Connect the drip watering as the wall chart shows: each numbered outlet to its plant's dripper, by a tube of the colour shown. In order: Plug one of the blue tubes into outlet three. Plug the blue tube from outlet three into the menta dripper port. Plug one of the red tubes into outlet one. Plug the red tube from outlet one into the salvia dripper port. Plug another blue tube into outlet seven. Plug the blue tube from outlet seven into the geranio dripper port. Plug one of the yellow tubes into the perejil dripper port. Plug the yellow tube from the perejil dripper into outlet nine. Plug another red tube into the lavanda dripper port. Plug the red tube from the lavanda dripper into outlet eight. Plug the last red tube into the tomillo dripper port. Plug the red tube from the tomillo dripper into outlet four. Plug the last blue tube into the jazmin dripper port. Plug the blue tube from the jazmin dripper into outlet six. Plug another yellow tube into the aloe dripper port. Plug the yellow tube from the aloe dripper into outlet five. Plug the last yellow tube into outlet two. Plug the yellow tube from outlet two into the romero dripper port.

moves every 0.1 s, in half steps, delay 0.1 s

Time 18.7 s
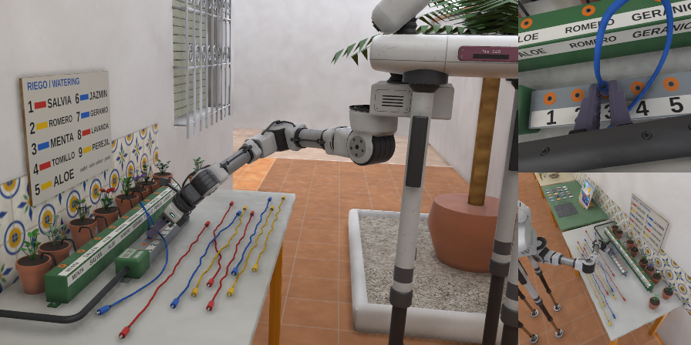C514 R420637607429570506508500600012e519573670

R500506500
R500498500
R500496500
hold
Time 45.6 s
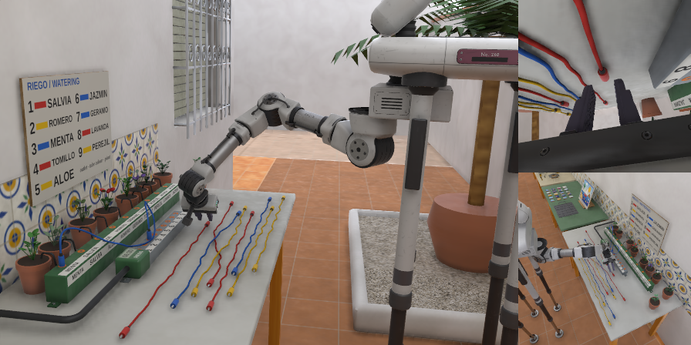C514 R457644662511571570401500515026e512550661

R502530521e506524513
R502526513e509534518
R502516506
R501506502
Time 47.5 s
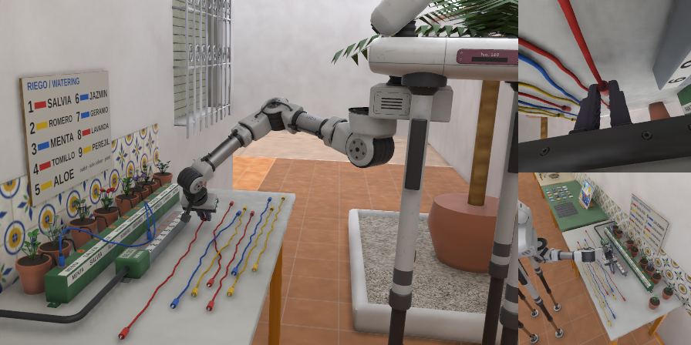C514 R455638661515579559403499526012e517551666

R483454463474526508500e507486503
R480456456473526511500e507488503
R478458450474526512500e507490503
R479464447474526512500
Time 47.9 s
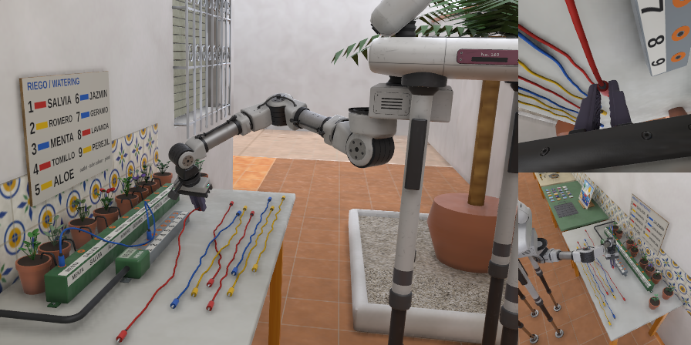C514 R452630653518589541409499542012e518549667

R477468443476524514500
R478470438475524517500
R477472436475526517500e505500504
R474476433478526517500
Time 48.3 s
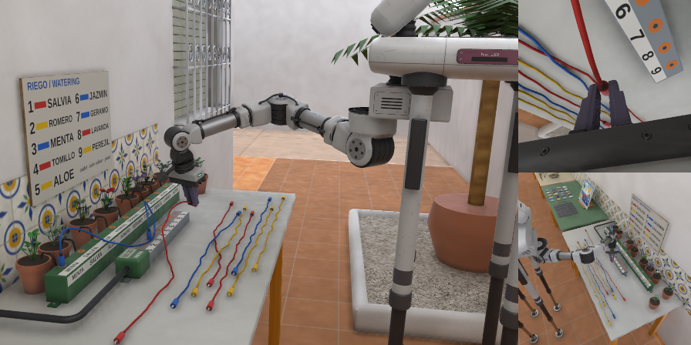C514 R447622638513598518420499560012e519549667

R473480431479524519500
R475484430477524520500e502504503
R475486430478526522500
R472488430481526522500
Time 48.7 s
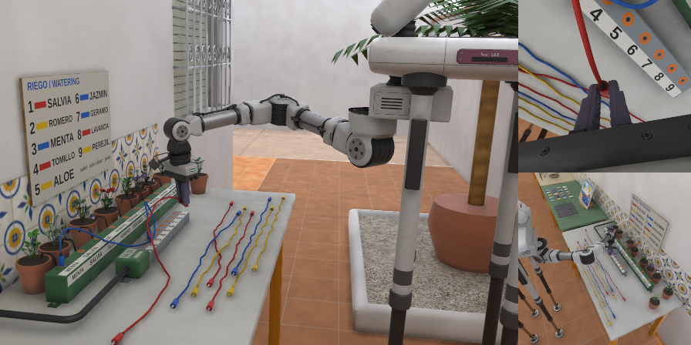C514 R442618625502600503432500573012e519550668

R473492431481524522500
R472496432482524524500e497506499
R471500435485526524500
R472502437486524526500
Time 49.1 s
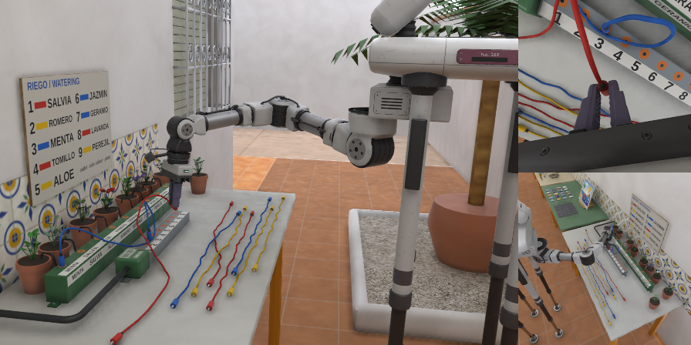C514 R436616610484598491447499585012e518552667

R473506438486524526500
R472508444486524526500e495504496
R471512450489526527500
R471516457492526527500
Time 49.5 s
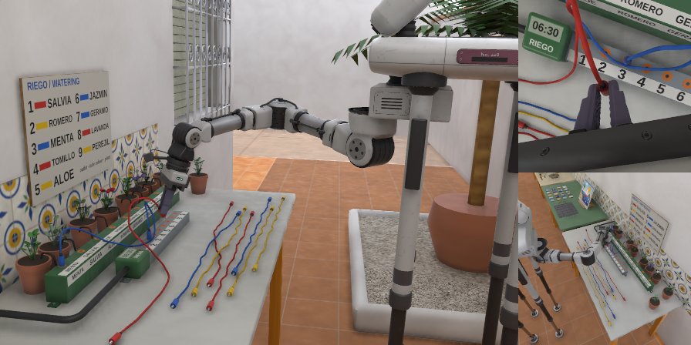C514 R429618598464592486464500593012e516553666

R472520458493526529500
R472522466494524531500
R472524473494524531500
R474530479494524528500
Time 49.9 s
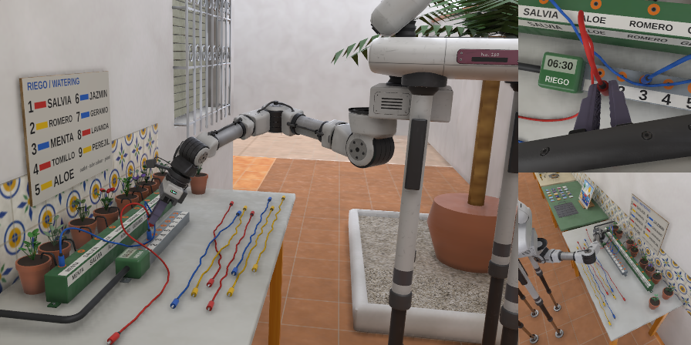C514 R423622589443582491482499598012e512558663

R474532483497522524500
R474534491499516517500e482540483
R479534497501508512500e486530486
R489522498499504506500
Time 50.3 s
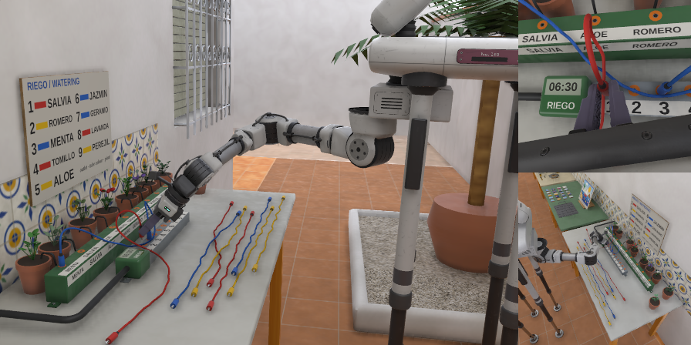C514 R418629586430572498496500600012e509567659

R497508499
R498498501500500500500
hold
hold
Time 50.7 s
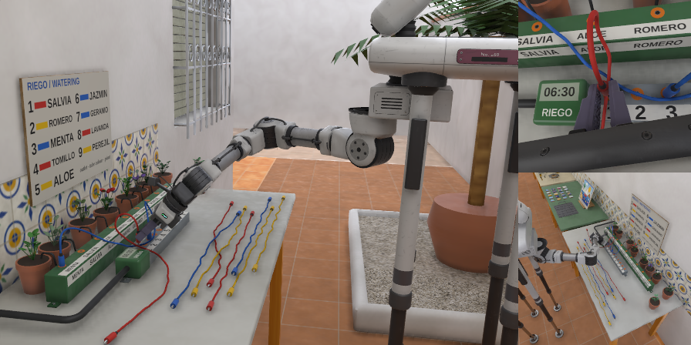C514 R417631586429571498497500600012e508568659

hold
hold
hold
hold
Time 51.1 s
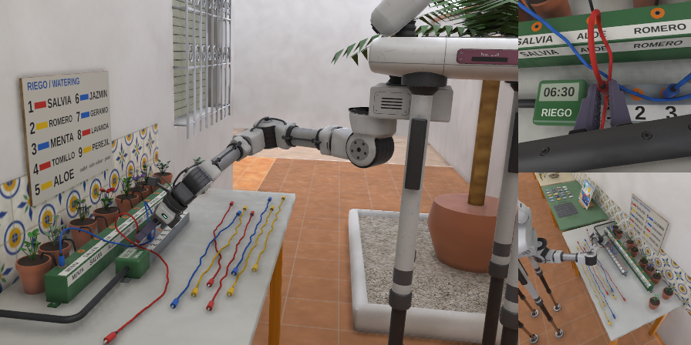C514 R417631586429571498497500600012e508568659

R501502502498500501500
R501508509487500502500
R503514515476500504500
R503514512473500503500
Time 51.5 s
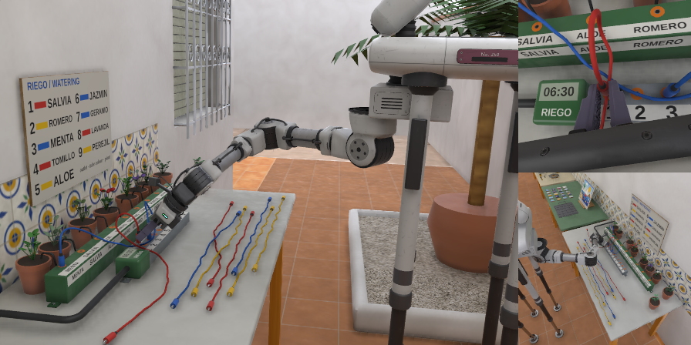C514 R417633588428569492497509600012e512572663

R501512504474500505500e529536526
R499508498472500504500
R500506493472500504500
R497504485472500504500
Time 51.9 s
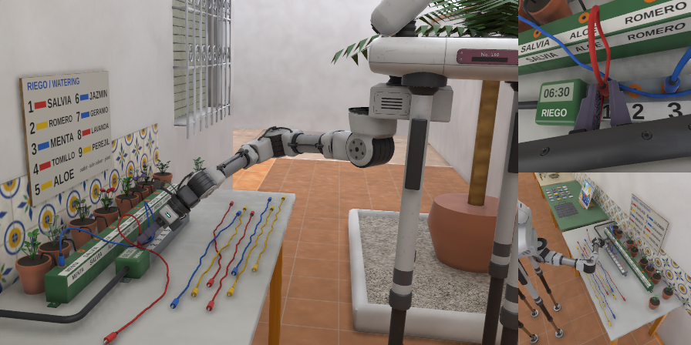C514 R417635588426564478497529596012e518581668

R497502478476498504500
R498498482
R499496491503500501500
R499494498518500498500e478466488
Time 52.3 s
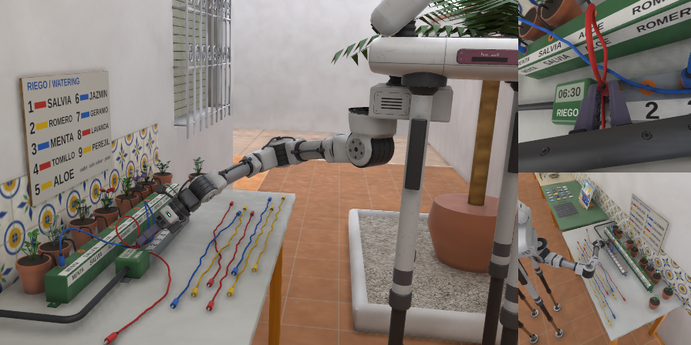C514 R417635585425560471496538592012e519586668

R501492504528500496500
R502490506534500494500
R502492506535500496500
R499494506535500496500e463446467
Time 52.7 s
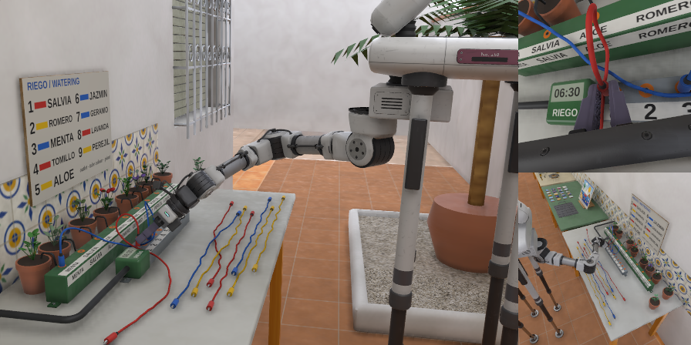C514 R417633586427567485496518598012e513575664

R499494506533502495500
R499494503519502497500
hold
hold
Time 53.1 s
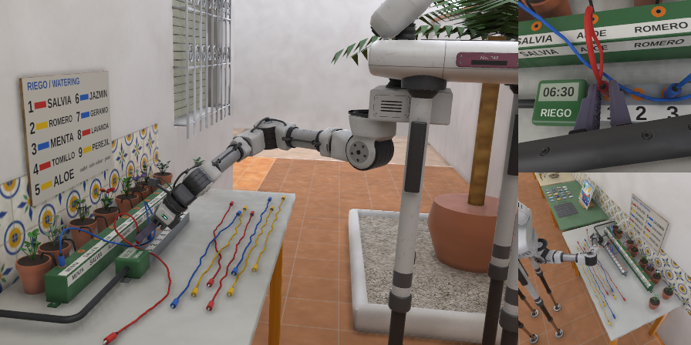C514 R417632586429571498497500600012e508568659

R500500500
hold
R500506500
R500514500
R500518500
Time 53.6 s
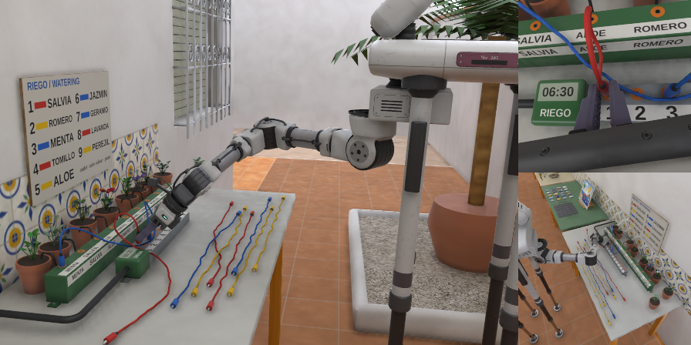C514 R417633586429571498498500600012e508570659

R500518500e498504497
R500518500
R500520500
R500526500
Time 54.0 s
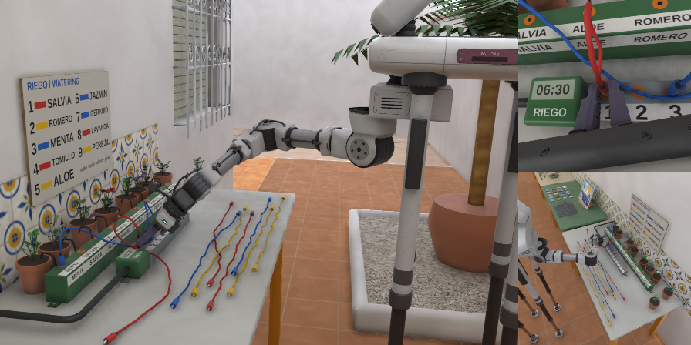C514 R417636586429570498498500600012e508571659

R500528500
R500526500
hold
R500508500
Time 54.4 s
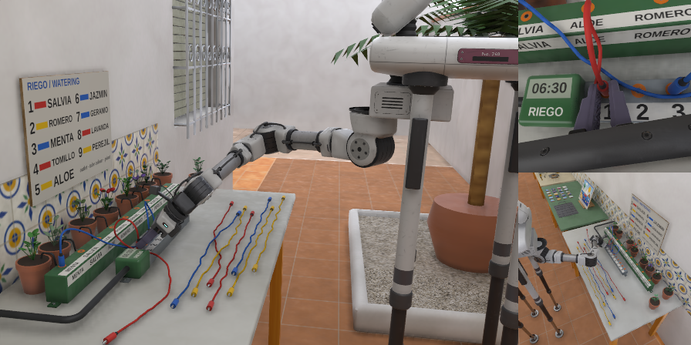C514 R417637586428569498498500600012e508572659

R500500500
R500498500
hold
hold
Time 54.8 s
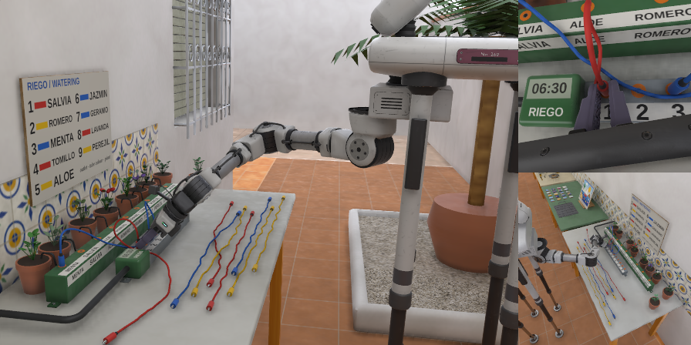C514 R417637586429570498498500600012e508572659

R500498500502500499510
hold
hold
hold
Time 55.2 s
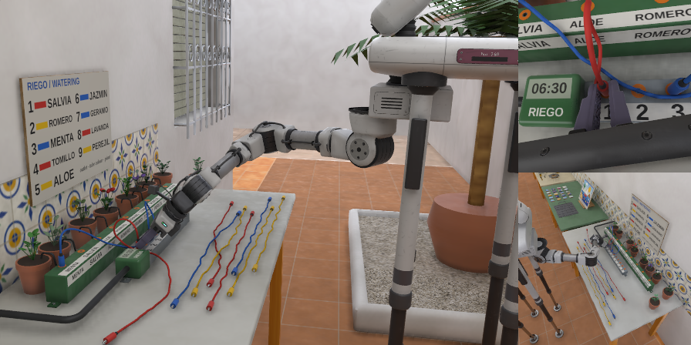C514 R417637586429571498498500600018e508572659

hold
hold
hold
hold
R520480501
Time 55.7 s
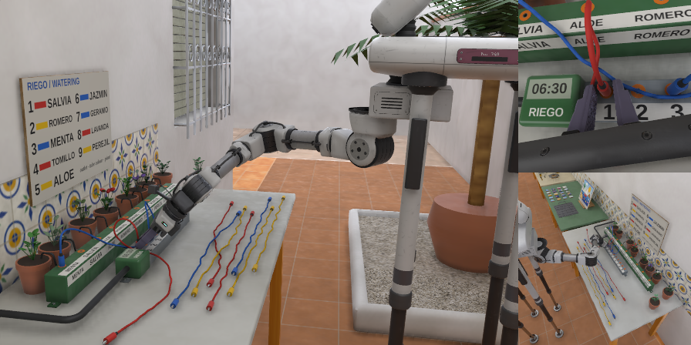C514 R417637586429571499498500600022e508571659

R539460501499500498500e513470520
R540450499498502494500
R534452497499502488504
R523454494502506477500e494446487
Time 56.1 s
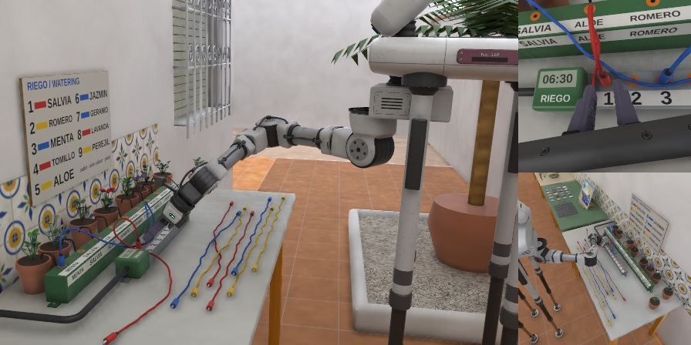C514 R425627586432574498498500600022e511564662

R515452490501510468500
R511450481498510465500
R509452477498512465500
R508456473498512465500
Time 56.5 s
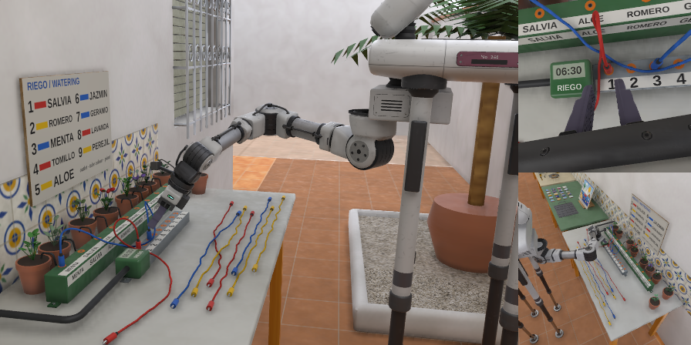C514 R427618583450586502505501600026e506555655

R508460466498514465500e466476446
R507464457497516466500e464482440
R507468452495516467500e464492435
R506474448493518468500e467498433
